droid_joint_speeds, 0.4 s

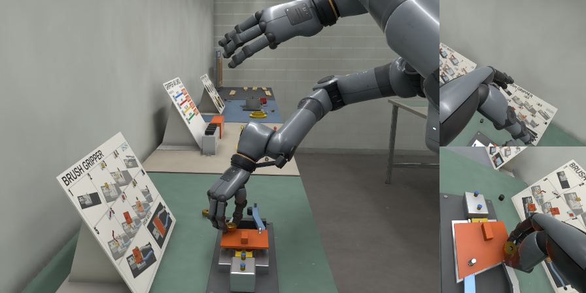R joints 52 61 -72 109 51 -42 31, 579 -115 80, -2 -2 -100, 78 63 -3, 20, tips 15 27 123, 25 66 125, 6 61 124, -13 40 59. L joints 77 57 -33 119 -127 89 -54, 540 2 500, 48 -68 -55, -80 -60 4, 96, tips 17 13 122, 29 -106 123, 6 -107 125, -18 -107 121. Torso joints 685. Base. Camera 598 853 505, 0 -97 -23, -100 0 0

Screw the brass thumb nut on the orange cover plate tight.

[-0.28, -0.52, 0.22, -0.01, -1.05, -1.41, 2.00, 0.95, 0.003, 0.001, 0.000, 0.000, 0.000, 0.000, 0.000, 0.000, 0.000, 0.000, 0.004, -0.004, 0.00, 0.00, 0.00, 0.00, 0.00, 0.00, 0.00, 0.00, 0.000, 0.000, 0.000, 0.000, 0.000, 0.000, 0.000, 0.000, 0.000, 0.000, 0.000, 0.000, 0.000, 0.000, 0.000, 0.000]
